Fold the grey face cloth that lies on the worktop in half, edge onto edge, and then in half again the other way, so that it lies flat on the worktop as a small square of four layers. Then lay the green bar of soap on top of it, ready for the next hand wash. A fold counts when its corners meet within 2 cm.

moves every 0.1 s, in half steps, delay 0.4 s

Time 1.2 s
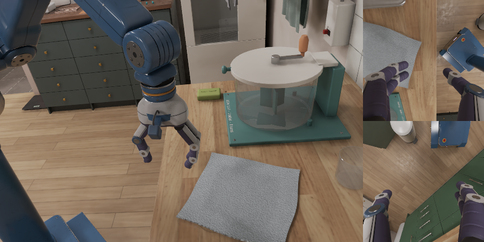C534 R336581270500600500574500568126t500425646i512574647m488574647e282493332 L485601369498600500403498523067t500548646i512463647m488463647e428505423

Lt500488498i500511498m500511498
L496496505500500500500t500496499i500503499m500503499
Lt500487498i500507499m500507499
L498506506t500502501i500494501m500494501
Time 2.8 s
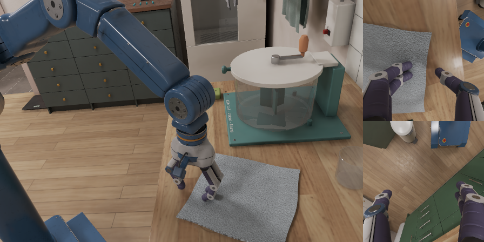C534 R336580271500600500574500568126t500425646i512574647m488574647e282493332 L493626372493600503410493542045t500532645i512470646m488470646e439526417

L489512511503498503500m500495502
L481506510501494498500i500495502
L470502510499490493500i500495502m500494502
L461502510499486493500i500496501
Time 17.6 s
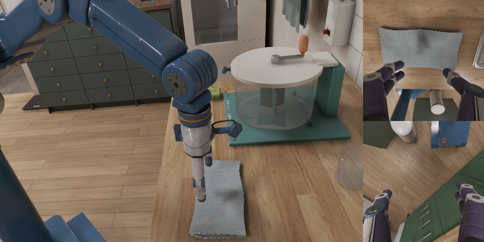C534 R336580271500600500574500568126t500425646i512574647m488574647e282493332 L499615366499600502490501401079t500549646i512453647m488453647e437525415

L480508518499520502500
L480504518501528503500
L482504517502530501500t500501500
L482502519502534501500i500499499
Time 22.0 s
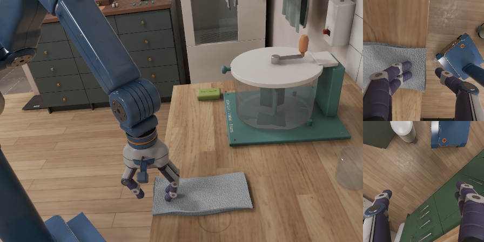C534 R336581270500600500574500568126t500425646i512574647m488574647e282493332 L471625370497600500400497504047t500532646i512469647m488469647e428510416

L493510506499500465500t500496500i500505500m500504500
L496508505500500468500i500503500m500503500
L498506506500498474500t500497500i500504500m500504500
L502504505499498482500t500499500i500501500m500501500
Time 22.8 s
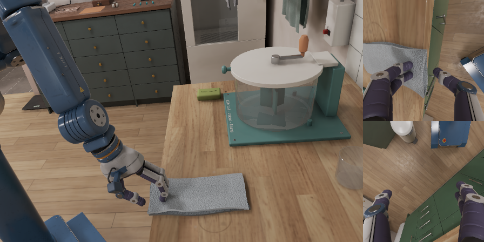C534 R336581270500600500574500567126t500425646i512574647m488574647e282493332 L468628370539592499408539504040t500528645i512471647m488471647e412505405

L507492505501500524500t500496500i500505500m500504500
L505492504500500528500t500496500i500505500m500505500
L507492503500500528500t500496500
L507494503501500529500t500496500i500505500m500505500
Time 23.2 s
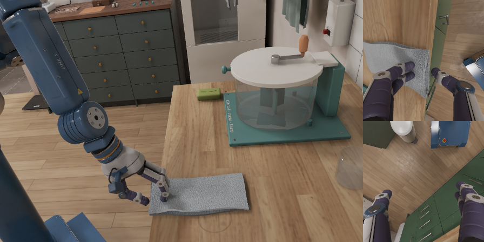C534 R336581270500600500574500568126t500425646i512574647m488574647e282493332 L469628370539592499408539503032t500524645i512475647m488475646e413505407

L507494503502500531500t500496500i500505500m500505500
L507496503502500527500t500496500i500505500m500505500
L507496503501500520500t500496500i500505500m500505500
L507498505500500511500t500496500i500506500m500505500
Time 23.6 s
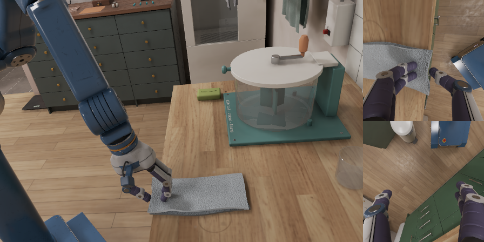C534 R336581270500600500574500568126t500425646i512574647m488574647e282493332 L471626370521598499402521503023t500519645i512480647m488480646e421505413

L505498504t500495500i500506500m500505500
L502500505t500495500i500507499m500506500
L500498504t500495500i500506500m500506500
L502484505500500504500t500495500i500506500m500506500
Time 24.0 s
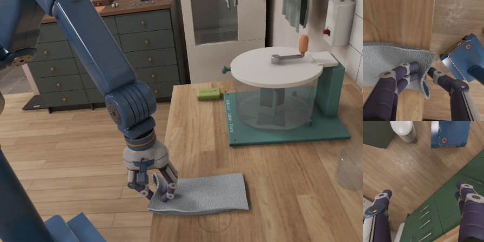C534 R336581270500600500574500568126t500425646i512574647m488574647e282493332 L472625370501600500400501503015t500516645i512484647m488484647e428510416

L505468504500500511500t500494499i500507499m500507499
L511458504501500513500t500499500i500508499m500508499
L517454505501500513500t500500499i500509498m500509498
L528450505502500512500t500499499i500509498m500510498
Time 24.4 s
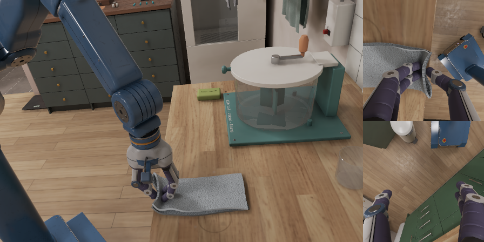C534 R336581270500600500574500567126t500425646i512574647m488574647e282493332 L473625370500600500400500504007t500512646i512488647m488488647e429510417

L539450505501500509500t500494497i500505497m500506497
L552454504500498504500t500489496i500507496m500507496
L563462504m500507496
L569474504500500494500
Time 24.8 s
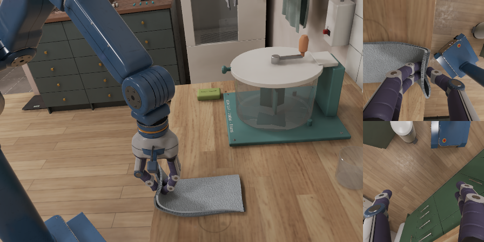C534 R336581270500600500574500568126t500425646i512574647m488574647e282493332 L476617370490600500401490504005t500513647i512492649m488491649e431511419

L569492506502500490500
L561514509503500488500
L553530513502500486500
L540540514502500486500
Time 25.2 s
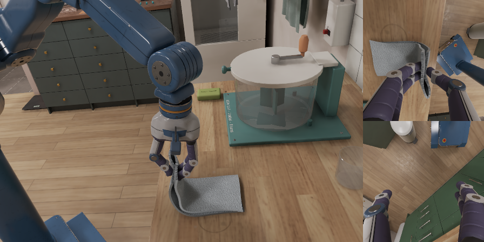C534 R336581270500600500574500568126t500425646i512574647m488574647e282493332 L487608369486599501401486503004t500513646i512492648m488491648e435515420

L527544513502500486500
L514548512502500484500
L504548512502500486500
L492546514501500492500
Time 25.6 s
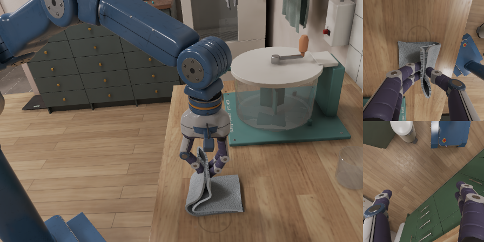C534 R336581270500600500574500568126t500425646i512574647m488574647e282493332 L503609369494600501400494504004t500512646i512492648m488491648e440527418

L487542516501500496500
L482532517
hold
L478514517
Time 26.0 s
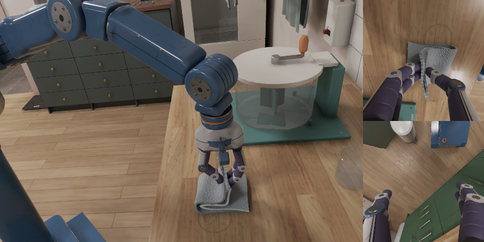C534 R336581270500600500574500568126t500425646i512574647m488574647e282493332 L511618369506600501400506504003t500512646i512492648m488491648e441533416

hold
hold
hold
L475514518t500494498i500507497m500508496
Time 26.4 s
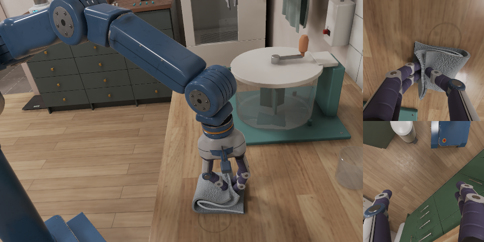C534 R336581270500600500574500568126t500425646i512574647m488574647e282493332 L513622368510600500401510504004t500511646i512491648m488490649e441534415

L477512519t500504499i500496498m500497497
Lt500503500i500497498m500498498
L478510521t500515500i500485498m500486498
L479506520504498506500t500508500i500492499m500493499
L481500520t500517500i500484500m500485500
L479496520t500505500i500495500m500495500
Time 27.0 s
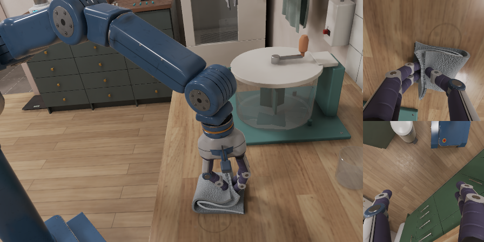C534 R336581270500600500574500568126t500425646i512574647m488574647e282493332 L513621368510600500401510504006t500512645i512489648m488489648e441534415

L478488521t500511500i500489500m500488500
L476482523t500504500i500494500m500494500
L474478522t500508500i500490500m500490500
L469482522
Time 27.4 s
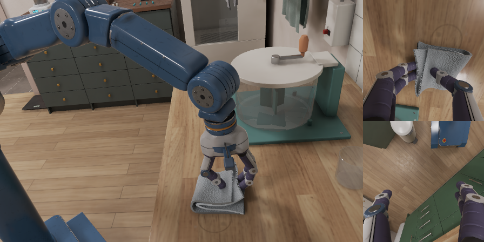C534 R336581270500600500574500568126t500425646i512574647m488574647e282493332 L514619368509600500400509503028t500524645i512478646m488479646e441535415

L469496522
Lt500502500i500498500
hold
hold
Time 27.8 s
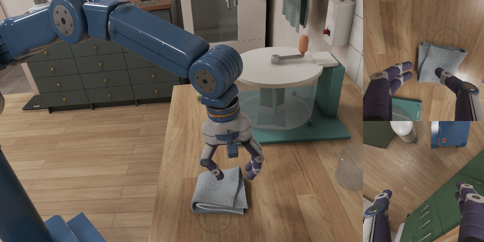C534 R336581270500600500574500568126t500425646i512574647m488574647e282493332 L516612368510600500401510503047t500533645i512468647m488469647e441533416

hold
hold
L464522515496502511500t500512500i500488500m500488500
L461524510487504516500t500523500i500476500m500476500
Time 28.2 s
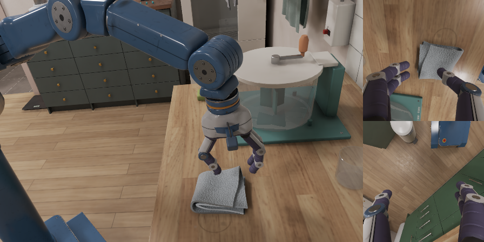C534 R336581270500600500574500568126t500425646i512574647m488574647e282493332 L516609368510600500401510503055t500537645i512464647m488464646e441532416

L461524510484506517500t500530500i500469500m500469500
L459526510482506517500t500523500
L459524510482506517500m500487499
L460522508482504517500t500506499
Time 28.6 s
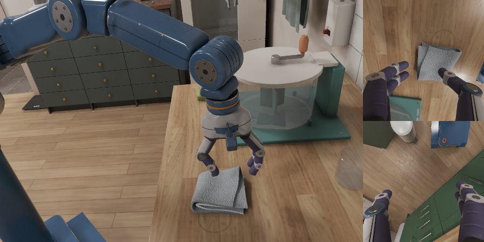C534 R336581270500600500574500568126t500425646i512574647m488574647e282493332 L515609367507600496400507504066t500542646i512459647m488459647e441532417

L463522507482504517500
L463522507482504519500t500501500
L463522507482504519500
L464522505482506517500
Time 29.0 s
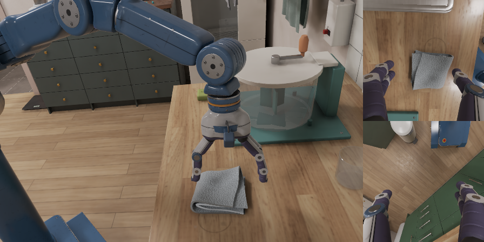C534 R336581270500600500574500568126t500425646i512574647m488574647e282493332 L512611365498598481400499508120t500569646i512432647m488432647e443531420

L464522505482506517500
L464520505482504517500
hold
L471512512497500507500
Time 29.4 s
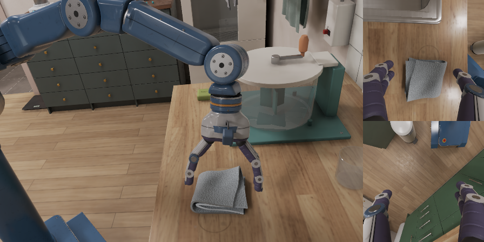C534 R336581270500600500574500568126t500425646i512574647m488574647e282493332 L509613362488594467401491513122t500571646i512432647m488431647e445533423

hold
L474514516
L474522516
L474534516
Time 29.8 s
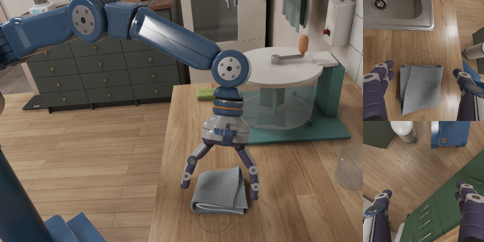C534 R336581270500600500574500568126t500425646i512574647m488574647e282493332 L507614361480589458402486517122t500570646i512432647m488431647e447537425

L474538516
L474536516
L474532516
L474530516
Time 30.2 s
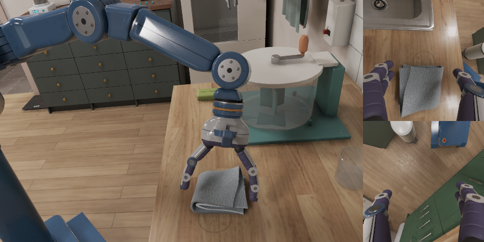C534 R336581270500600500574500568126t500425646i512574647m488574647e282493332 L507616360480588457402486517122t500570646i512432647m488431647e447538425

hold
L474512516
hold
hold
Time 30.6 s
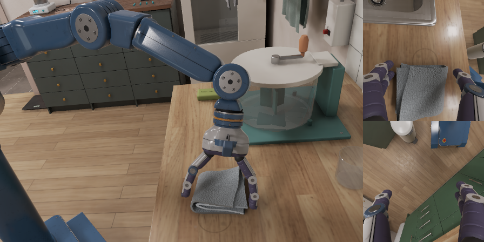C534 R336581270500600500574500568126t500425646i512574647m488574647e282493332 L507622361480588457402486517122t500570646i512432647m488431647e447541424

L475512514504500501500t500497500i500501500m500501500
L478514513502500501500t500496501i500503501m500503501
L478514513502500501500t500496500i500504500m500505500
L477512514502500501500t500496500i500504500m500505500
L477512514502500501500i500503499
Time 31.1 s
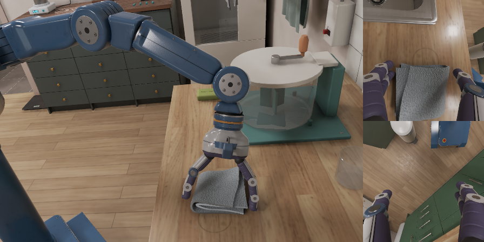C534 R336581270500600500574500568126t500425646i512574647m488574647e282493332 L507622361480588457402486517122t500570646i512432647m488431647e448542424

L476512516502500501500i500503500m500504500
L476512516502500501500t500498500i500504500m500504500
L479510515502500501500t500492500i500505500m500504500
L479512515502500501500t500502500m500504500
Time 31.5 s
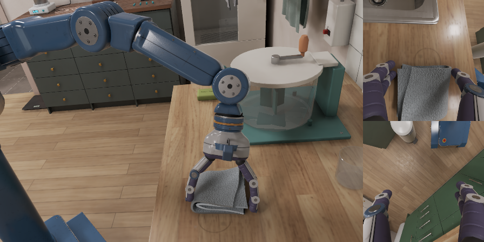C534 R336581270500600500574500568126t500425646i512574647m488574647e282493332 L507623360482589458402489518113t500566646i512436647m488436647e447542423

L479512515502500501500i500504500m500504500
Lt500500499i500501500m500502500
Lt500493501i500504501m500504501
Lt500491501m500504501
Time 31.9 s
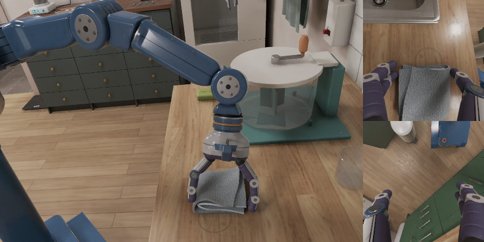C534 R336581270500600500574500568126t500425646i512574647m488574647e282493332 L508624360484589457402491518105t500562646i512440647m488440647e447541424

Li500504500m500504500
Lt500496500i500503500m500503500
Lt500497500i500503500m500503500
Lt500497499i500503500m500503500
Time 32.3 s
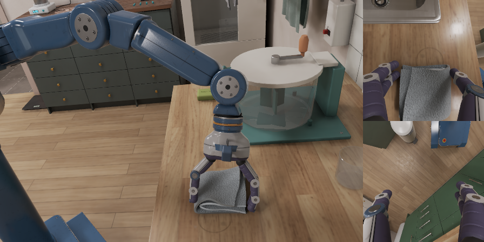C534 R336581270500600500574500568126t500425646i512574647m488574647e282493332 L508624360485589457402493518101t500561646i512443647m488443647e447541424

hold
hold
Lm500502500
hold
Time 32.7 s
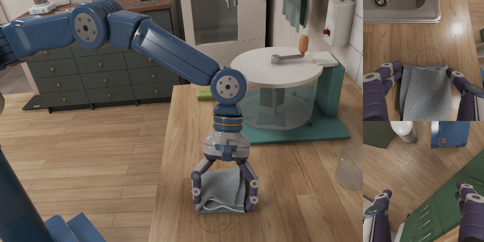C534 R336581270500600500574500568126t500425646i512574647m488574647e282493332 L508624360485589457402493518091t500555647i512447647m488447647e447541424

L475510514501500503500m500501500
L479512515t500502500i500498500m500497500
L481512516502498501500t500507500i500492500m500491500
L481512516t500509499i500490499m500489499
L483510515502498501500i500491499
L483512515504498501500t500507499i500492499m500493499
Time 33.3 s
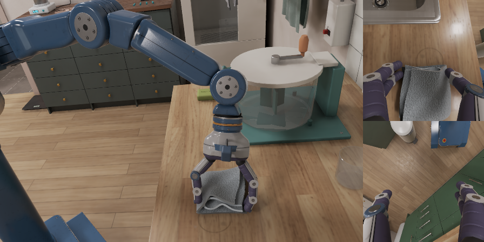C534 R336581270500600500574500567126t500425646i512574647m488574647e282493332 L508624360486589457402493519086t500553646i512449647m488450647e447540424

L481510514504498501500t500505500i500495500m500495500
L480510513
hold
hold
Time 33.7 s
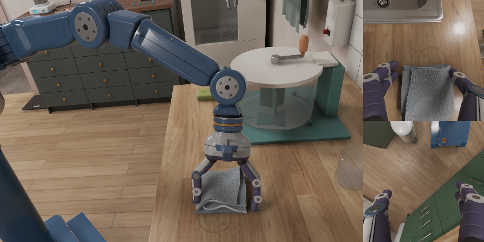C534 R336581270500600500574500568126t500425646i512574647m488574647e282493332 L510624360488589457402495518104t500561645i512440647m488440646e447540424

hold
L474502516
L472494517501498503500t500498500m500501500
L470484520t500494501i500503501m500504501
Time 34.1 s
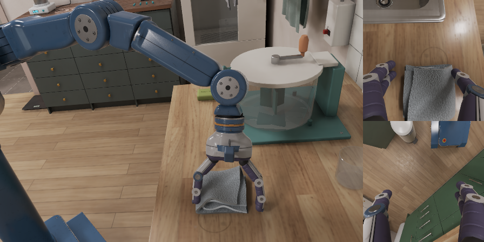C534 R336581270500600500574500568126t500425646i512574647m488574647e282493332 L511624360489590457402496517113t500566645i512436647m488435647e447541424

L473474524504500501500t500494500i500505500m500505500
L475462531514502497500m500505500
L474456533525504493500i500504500m500504500
L477472525521502496500t500503500i500499500m500501500
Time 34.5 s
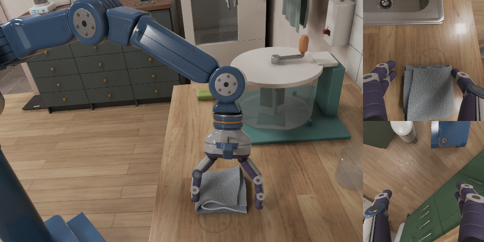C534 R336581270500600500574500568126t500425646i512574647m488574647e282493332 L510622360489590457401496517112t500565645i512436647m488436647e447538424

L482494517511500500500t500498501i500503500m500503500
L487506512t500499500i500501500m500501500
Lt500497500i500503500m500502500
Lt500495500i500505500m500505500
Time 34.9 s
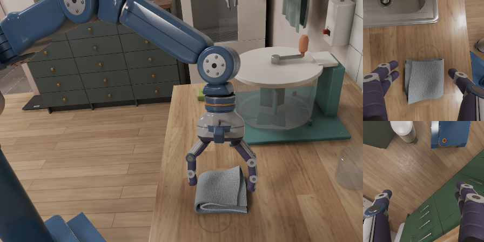C534 R336581270500600500574500567126t500425646i512574647m488574647e282493332 L508613364493594466402500519102t500560645i512441647m488441647e445528427

L490504509499498502500t500489500i500511500m500512500
L493508506497496503500i500511500m500512500
L496510505497496503500t500492500i500511500m500512500
L496510505497496503500t500495500i500511500m500512500
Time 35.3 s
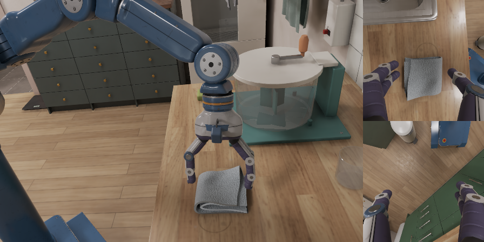C534 R336581270500600500574500568126t500425646i512574647m488574647e282493332 L507613365493595468402499519099t500559646i512443647m488443647e444526426

L496510505497496503500t500495500i500512500m500512500
L496510505497494503500t500494500i500511500m500505500
L493510506497494503500t500492500i500505500m500505500
L493510506497494503500t500492500i500504500m500504500
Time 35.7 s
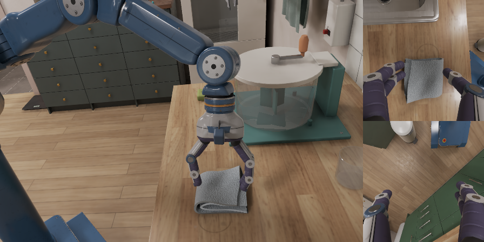C534 R336581270500600500574500568126t500425646i512574647m488574647e282493332 L508614364492594466401498517075t500548646i512455647m488456647e445528426

L491514507497496503500t500499500m500503500
L491514507496496505500t500496499i500507499m500506499
L491512507496494505500t500499500i500501500m500501500
L488514508498494506500t500494499i500503499m500503499
